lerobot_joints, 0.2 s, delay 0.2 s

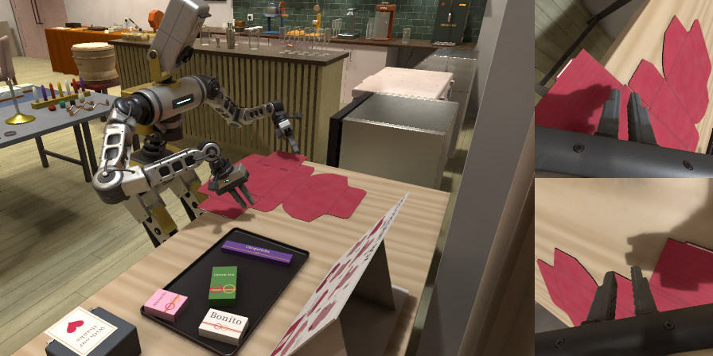R joints 49 51 -54 117 55 -75 122, 482 -168 828, 47 25 -85, -78 -33 -53, 19. L joints -7 48 11 126 57 -70 54, 432 304 828, 64 -29 -71, 32 -75 58, 11. Torso joints 313. Base. Camera 1046 -1069 1445, -43 79 -45, 88 48 0
{"right_j1.pos": 49.5, "right_j2.pos": 50.8, "right_j3.pos": -53.5, "right_j4.pos": 116.9, "right_j5.pos": 54.6, "right_j6.pos": -74.6, "right_j7.pos": 122.0, "right_grip.pos": 17, "left_j1.pos": -7.2, "left_j2.pos": 48.4, "left_j3.pos": 11.2, "left_j4.pos": 126.2, "left_j5.pos": 57.2, "left_j6.pos": -69.6, "left_j7.pos": 54.2, "left_grip.pos": 10, "t1.pos": 313.4, "forward.pos": 0.0, "left.pos": 0.0, "turn_left.pos": 0.0}

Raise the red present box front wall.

{"right_j1.pos": 53.9, "right_j2.pos": 46.6, "right_j3.pos": -45.3, "right_j4.pos": 92.5, "right_j5.pos": 92.1, "right_j6.pos": -81.0, "right_j7.pos": 109.1, "right_grip.pos": 33, "left_j1.pos": -31.4, "left_j2.pos": 34.2, "left_j3.pos": 40.5, "left_j4.pos": 129.5, "left_j5.pos": 93.0, "left_j6.pos": -71.4, "left_j7.pos": 27.9, "left_grip.pos": 19, "t1.pos": 313.5, "forward.pos": 0.0, "left.pos": 0.0, "turn_left.pos": 0.0}
